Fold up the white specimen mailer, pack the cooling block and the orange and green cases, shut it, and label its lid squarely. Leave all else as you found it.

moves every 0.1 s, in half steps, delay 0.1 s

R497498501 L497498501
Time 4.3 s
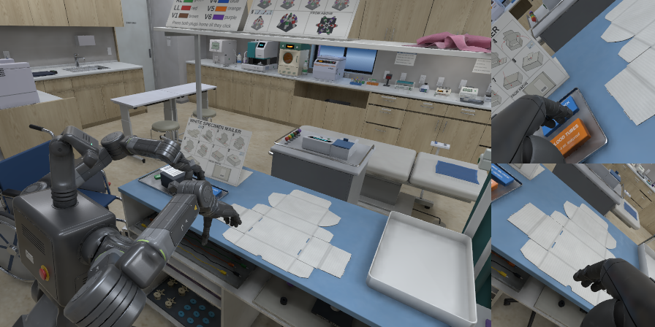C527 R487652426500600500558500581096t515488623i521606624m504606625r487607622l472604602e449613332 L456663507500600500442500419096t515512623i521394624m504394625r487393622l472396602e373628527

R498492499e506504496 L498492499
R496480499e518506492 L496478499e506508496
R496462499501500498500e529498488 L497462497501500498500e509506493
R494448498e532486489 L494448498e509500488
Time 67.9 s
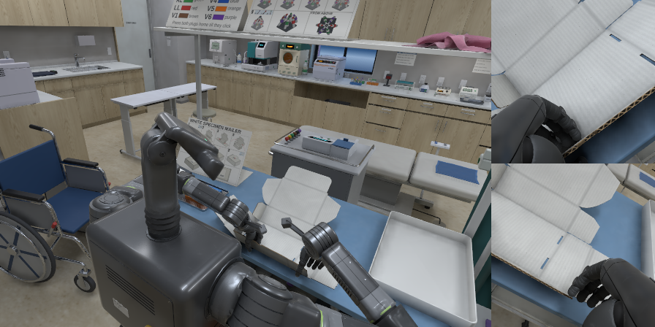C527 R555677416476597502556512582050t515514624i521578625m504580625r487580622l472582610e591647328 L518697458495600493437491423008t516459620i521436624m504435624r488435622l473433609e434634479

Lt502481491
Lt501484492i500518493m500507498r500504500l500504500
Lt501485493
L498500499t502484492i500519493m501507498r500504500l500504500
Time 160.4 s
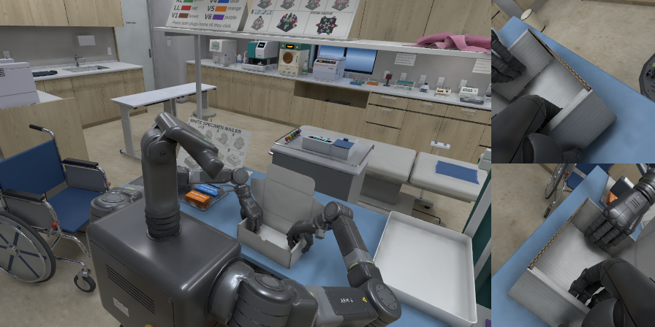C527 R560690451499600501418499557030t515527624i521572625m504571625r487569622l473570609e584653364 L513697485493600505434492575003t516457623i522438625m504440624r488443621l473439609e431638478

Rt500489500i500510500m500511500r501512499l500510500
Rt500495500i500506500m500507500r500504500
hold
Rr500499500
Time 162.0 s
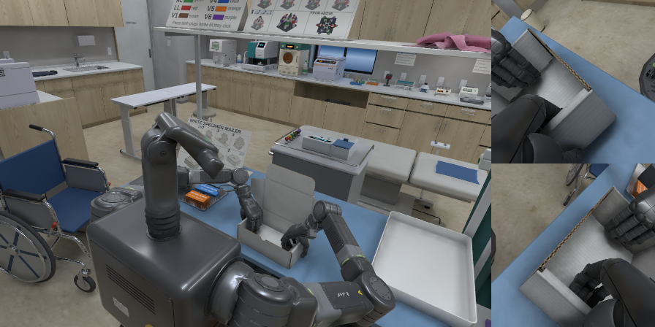C527 R558696450512599493415514551047t515523624i521587625m504584625r487580622l473569609e582652368 L513697485493600505434492575003t516457623i522438625m504440624r488443621l473439609e431638478

R501498496504498506500t500502500l500495500
R505498493508498512500t500502500l499500500
R510498491512500518500t500502500l500501500
R510498491513502522500t500502500
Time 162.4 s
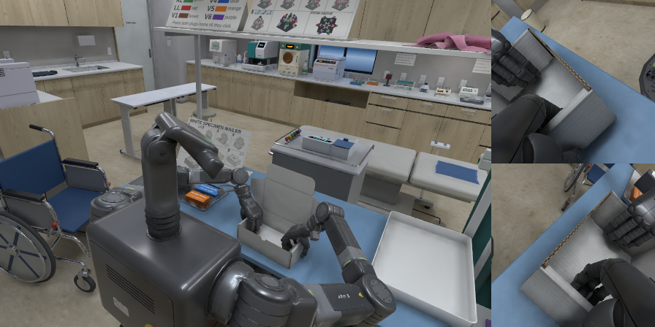C527 R558696450507600496414508550045t515525624i521587625m504584625r488580622l472568610e583653367 L513697485493600505434492575003t516457623i522438625m504440624r488443621l473439609e431638478

R510498491514502523500t500502500
R509500493514500523500t500502500
R509500493513500520500t500502500
R507498494510500519500t500502500l500499499 Lt502468481i499517493m500508497
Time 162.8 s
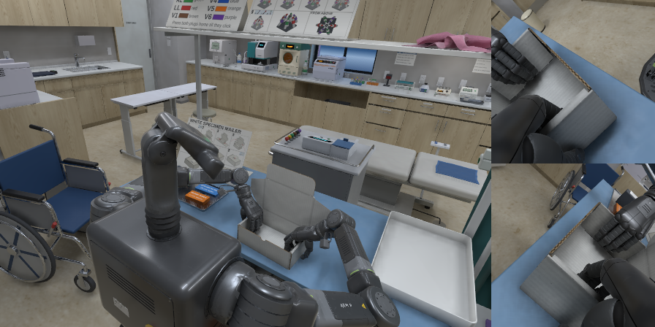C527 R560696449492600505414490550042t515528624i521586625m504584625r488580622l472570610e583657362 L513697484493600505434492575003t516457623i522438625m504440624r488443621l473439609e431638478

R504498495506502511500
R501496498504502506500t500502500 L498500499
Rl501499500
hold
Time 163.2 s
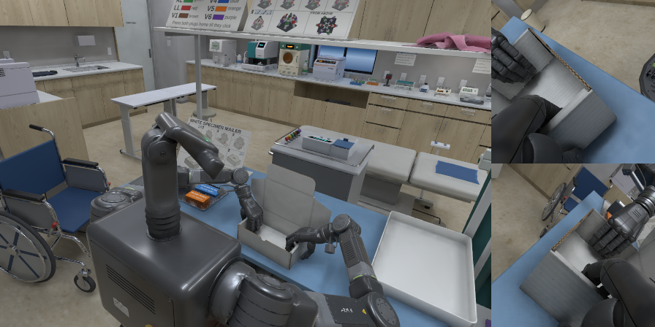C527 R560696449485598509415482550040t515530624i521586625m504584625r488580622l472572609e583659359 L513697484493600505434492575003t516457623i522437624m504440624r488442621l473439609e431638478

R501498498t500502500
Rl500499500
hold
Rl500499500
Rt499501500l500499500
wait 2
Rt500501500
hold
Rt501501499i500496500m500499500l500508500
Rt502513495i500489500m500495499r500498500
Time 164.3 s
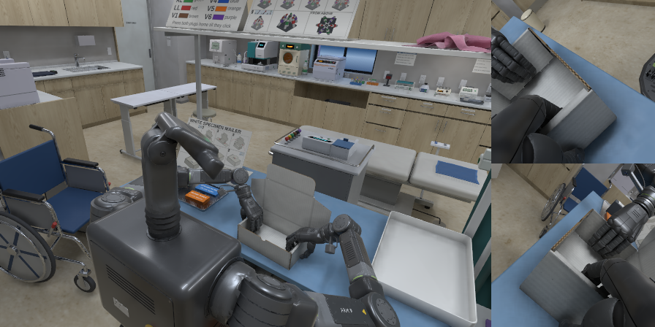C527 R560696449485598509415482550037t515533624i521586625m504584625r487580622l472573609e583659359 L513697484493600505434492575003t516457623i522437624m504440624r488442621l473439609e431638478

Rt503525489i499482499m500491499r500496500
Rt504531484i499479497m500489498r500495499l501500500
Rt503526486m500493499r500497500l500498500
Rt503527487i500481497m500493499r500495499l500498500
